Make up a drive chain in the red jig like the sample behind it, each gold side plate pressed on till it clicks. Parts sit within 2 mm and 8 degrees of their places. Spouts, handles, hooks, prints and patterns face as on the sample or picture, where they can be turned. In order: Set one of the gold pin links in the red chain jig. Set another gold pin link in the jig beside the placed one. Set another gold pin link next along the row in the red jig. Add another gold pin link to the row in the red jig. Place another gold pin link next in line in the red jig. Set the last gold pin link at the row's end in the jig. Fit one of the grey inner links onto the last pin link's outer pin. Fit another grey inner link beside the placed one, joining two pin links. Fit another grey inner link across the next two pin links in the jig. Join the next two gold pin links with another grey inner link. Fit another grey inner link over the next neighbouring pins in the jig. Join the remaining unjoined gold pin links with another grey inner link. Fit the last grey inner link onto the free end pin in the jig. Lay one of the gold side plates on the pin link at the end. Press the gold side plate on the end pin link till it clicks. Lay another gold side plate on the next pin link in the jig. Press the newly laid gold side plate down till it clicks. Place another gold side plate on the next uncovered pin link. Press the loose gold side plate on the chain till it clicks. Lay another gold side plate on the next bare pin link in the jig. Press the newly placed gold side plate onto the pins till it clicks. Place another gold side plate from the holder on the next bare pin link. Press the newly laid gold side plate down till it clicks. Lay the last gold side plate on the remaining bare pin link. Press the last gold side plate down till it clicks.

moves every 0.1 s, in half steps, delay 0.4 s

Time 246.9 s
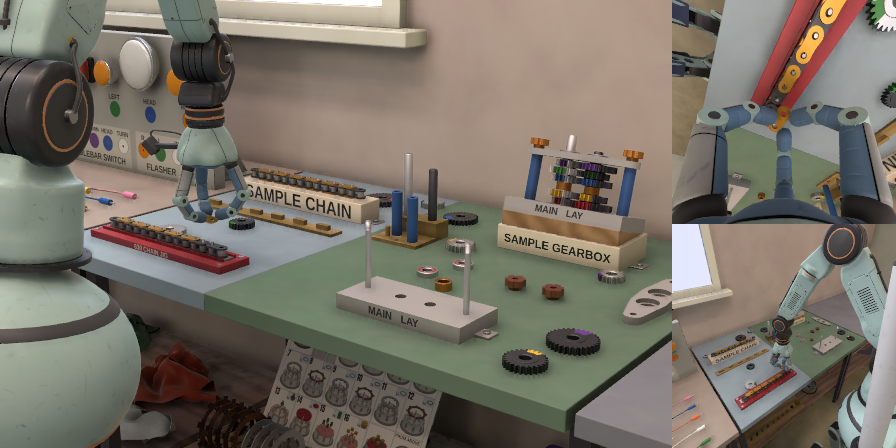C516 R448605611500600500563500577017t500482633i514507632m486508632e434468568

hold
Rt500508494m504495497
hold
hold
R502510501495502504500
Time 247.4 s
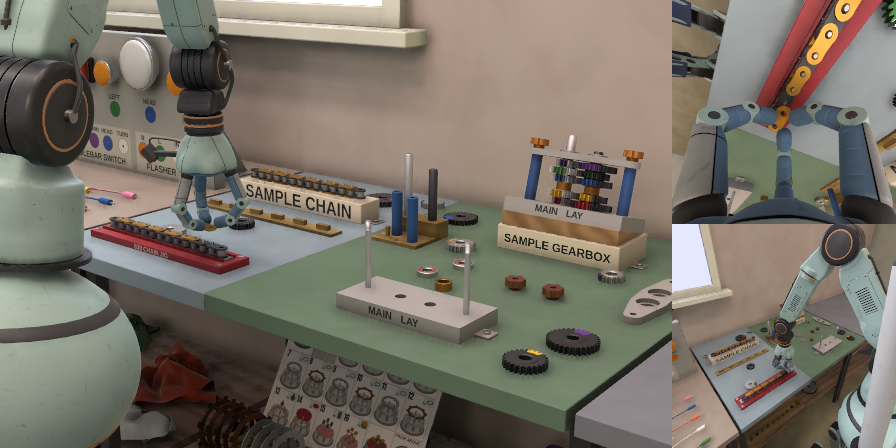C516 R448607610500600500563500577017t500482633i514507632m486508632e435469569

R502518501488504509500
R502524504486504512500m503496498
R500526503486502512500
R500522500491502508500
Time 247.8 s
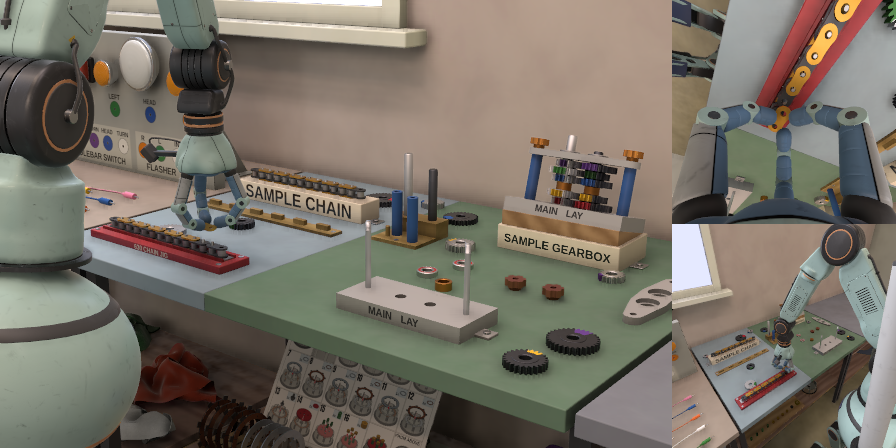C516 R448607610500600499563501577017t500482633i514507632m486508632e435469569

R500516500
hold
hold
hold
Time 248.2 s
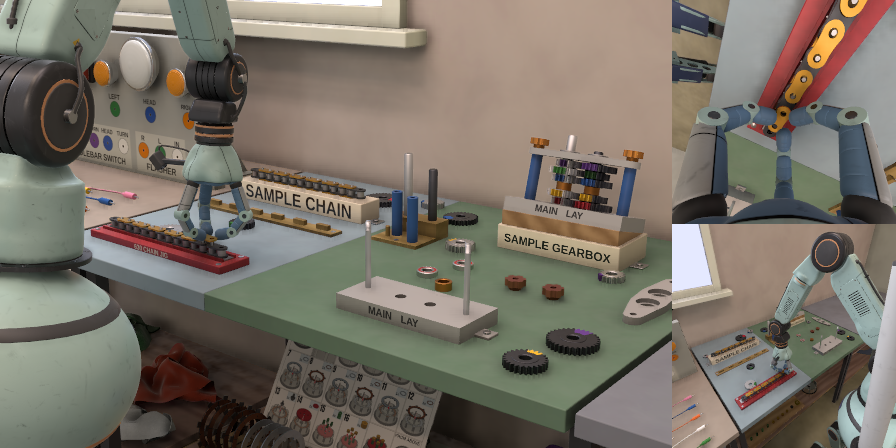C516 R448612610492599489565514575017t500482633i514507632m486508632e438475575

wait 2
Rt500504497i498497498m501497499
Rt500500499i499500500m501500500
Rt500498500i502501500m498501500
Rt500496500i504502500m496502500
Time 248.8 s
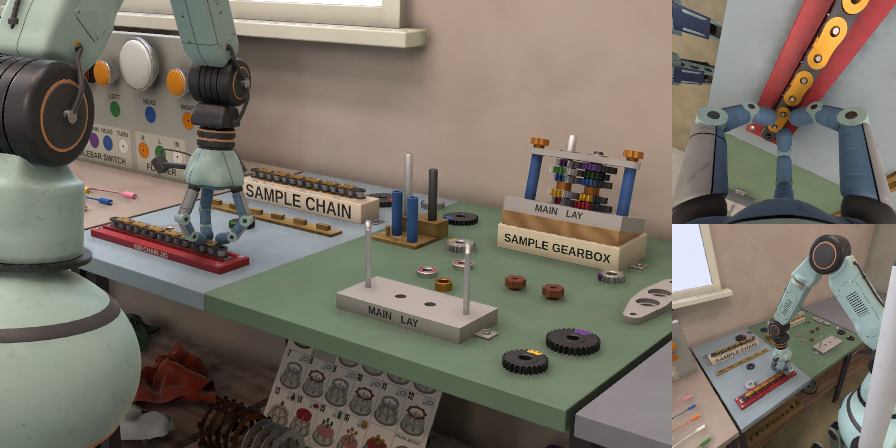C516 R448613611491599489565514575017t500482632i514507632m486508632e439476577

Rt500494500i507504500m494504500
Rt500496500m494503500
Rm495503501
Rm498501501
R502496501
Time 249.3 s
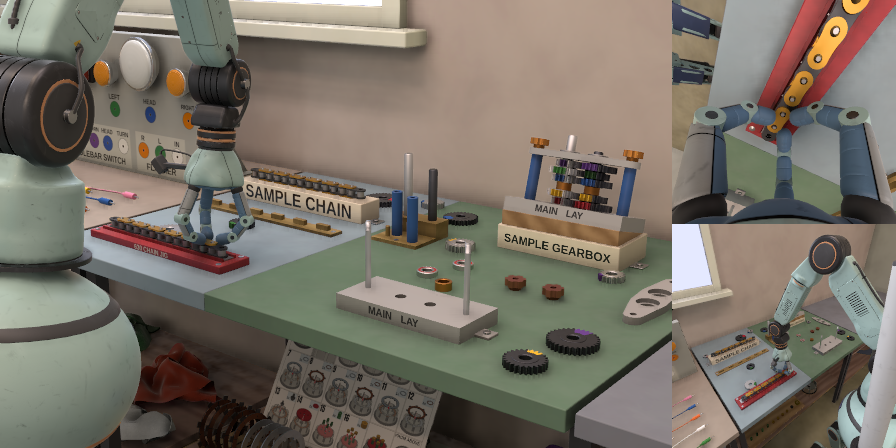C516 R448613610491599489565514575020t500480632i515508632m485509632e439476577

R502488501
R506486505506498495500m501499500
R513492512516496485500
R514500515519498484500
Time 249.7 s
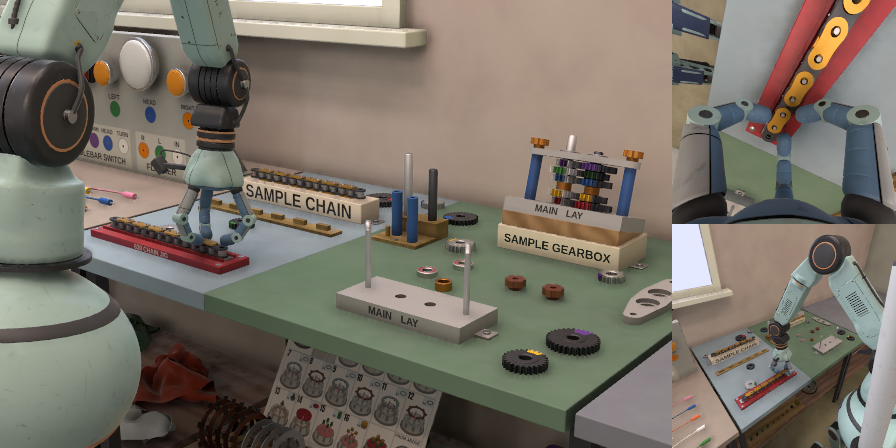C516 R448613610491599489565514575032t500476632i520511632m479512633e439476577

R506506509512498491500
R502512504
R502520501
R500524500t500500501
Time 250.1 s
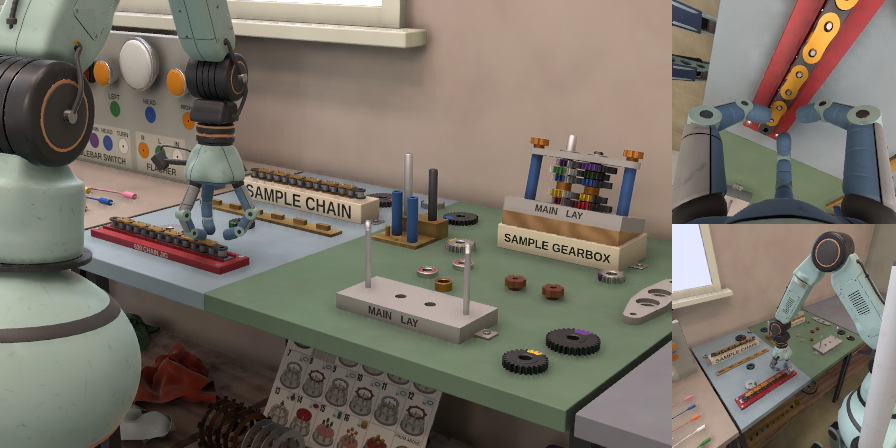C516 R449611612496600495564506576031t500476632i521511632m479512633e438474574

R502528501
R503528502
R505524504t500497507
R505510504t500496509
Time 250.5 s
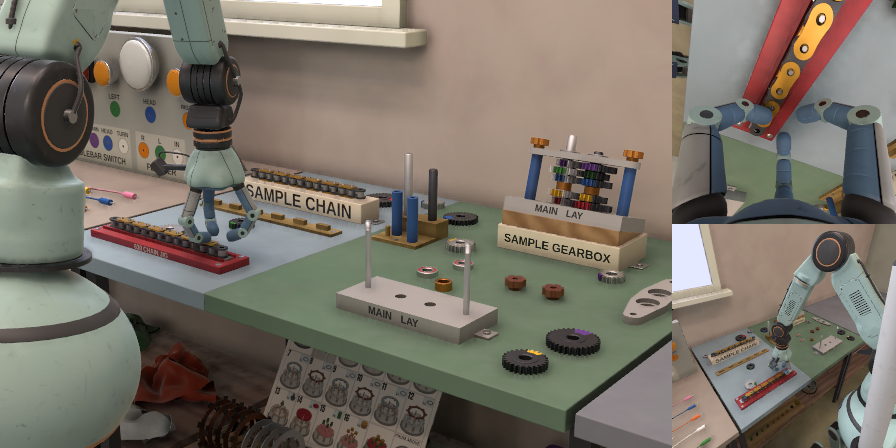C516 R450613613500600500564500577030t500477630i521511632m480511633e438474575

R504488505t500495511
R505482504t500495510
R502490501t500496507
hold
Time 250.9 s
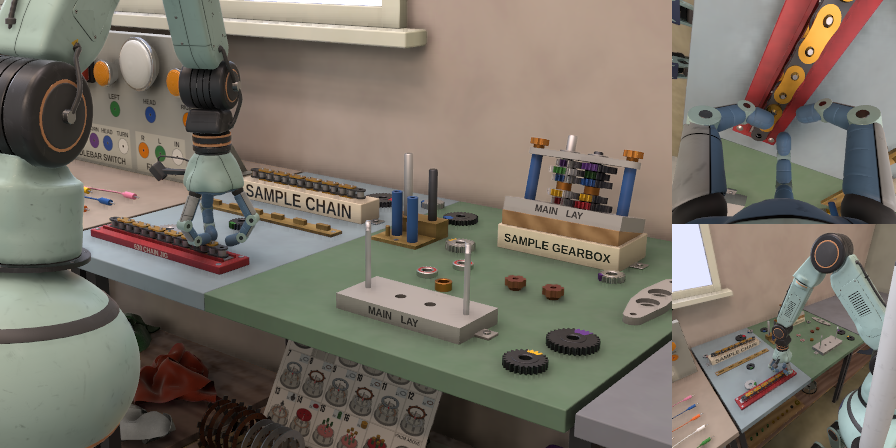C516 R450615613499600499564501577029t500479625i521511632m480511633e438475576

Rt500498502
Rt500498500
R500496497
R500490497t500499499
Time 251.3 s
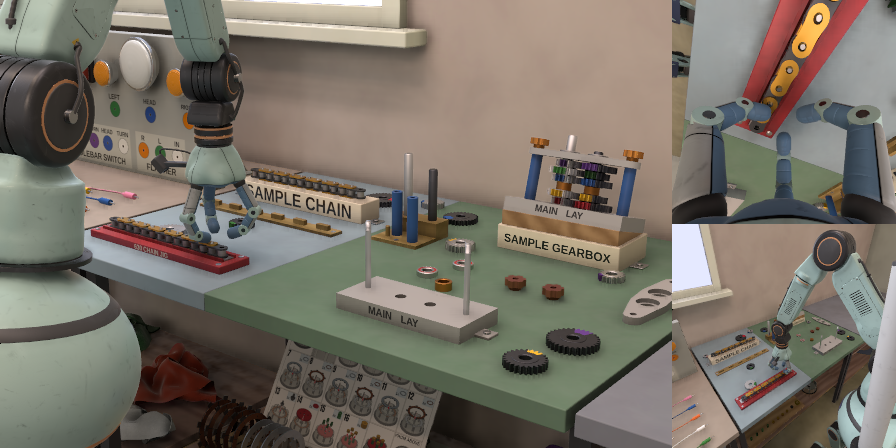C516 R450612614500600500564500577032t500475636i521511632m480511633e437473574

R501480498t500501497
R503474500t500502497
R512462491t500502497
R524444481
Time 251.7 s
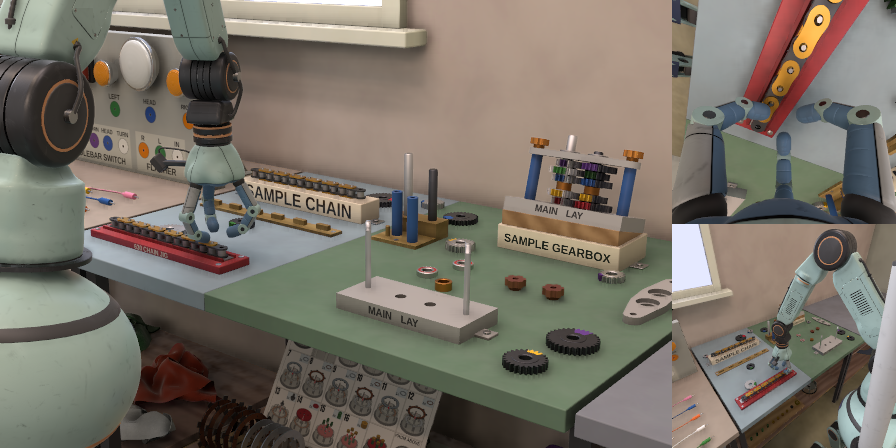C516 R450611613500600500564500577032t500474637i521511632m480511633e437473573

R538432469
R549428462
R552430457
R551436458
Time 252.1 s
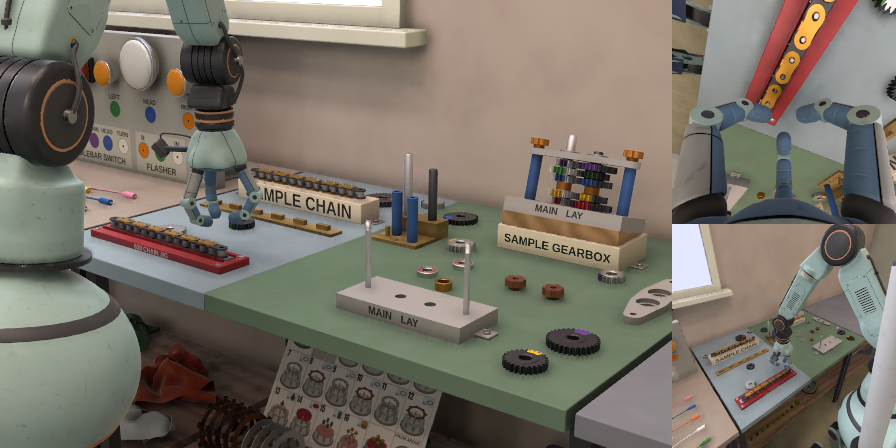C516 R452604612500600500564500577031t500476633i521511632m480511633e436470569

R541448466
R528466476
R517482488
hold
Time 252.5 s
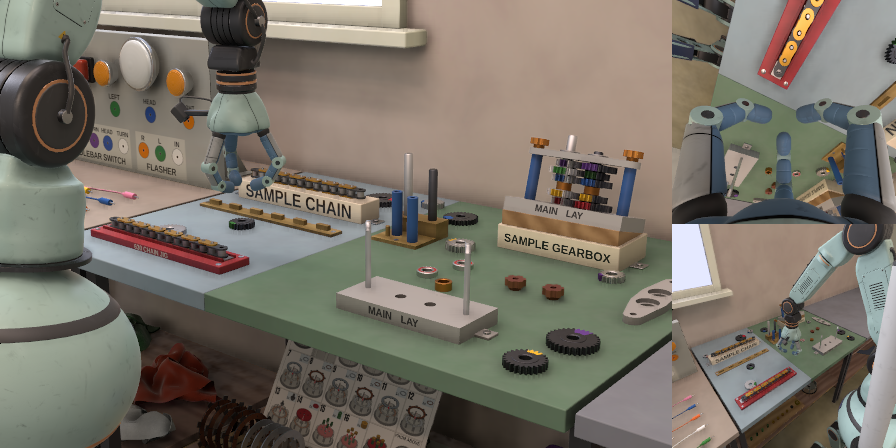C516 R462589604500600501564500577031t500477632i521511632m480511633e434462555

hold
hold
hold
hold
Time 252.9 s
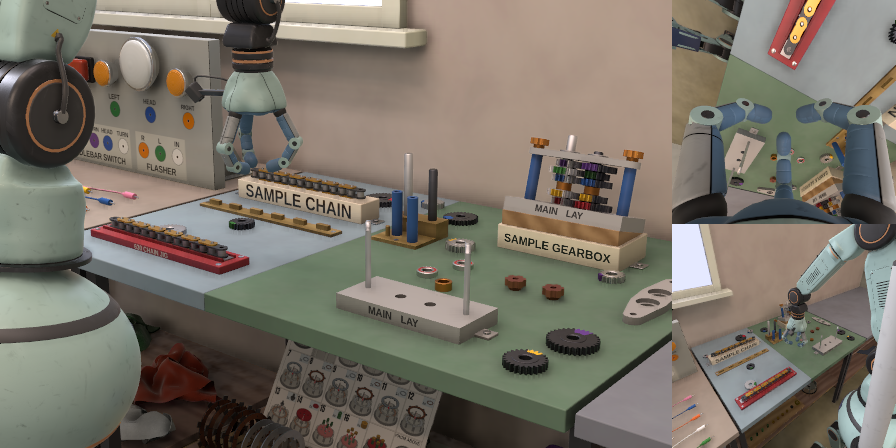C516 R468582599500600500564500577031t500477632i521511632m480511633e433459548

hold
hold
hold
hold
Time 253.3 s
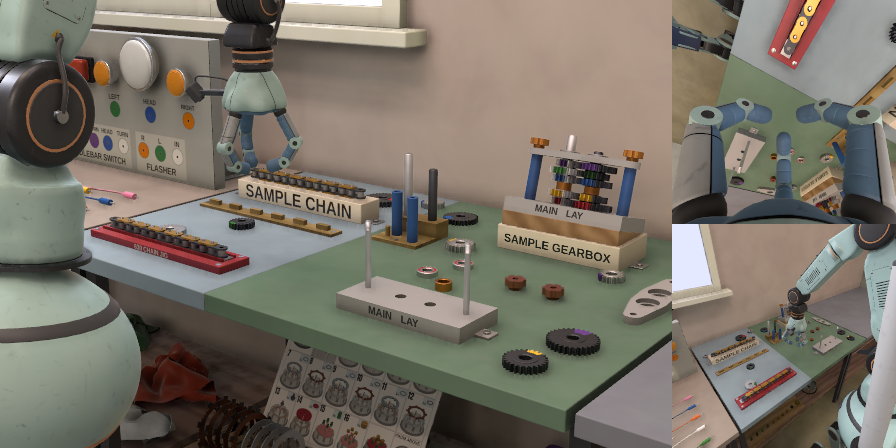C516 R468582599500600500564500577031t500477632i521511632m480511633e433459548

hold
hold
hold
hold
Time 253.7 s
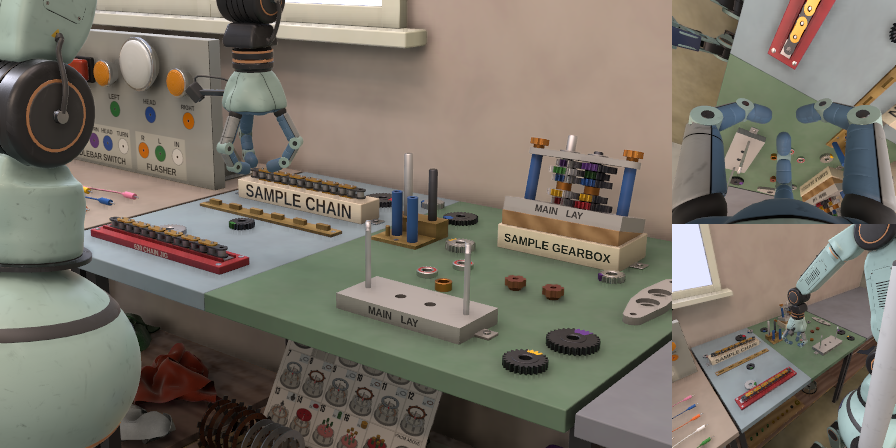C516 R468582599500600500564500577031t500477632i521511632m480511633e433459548

done
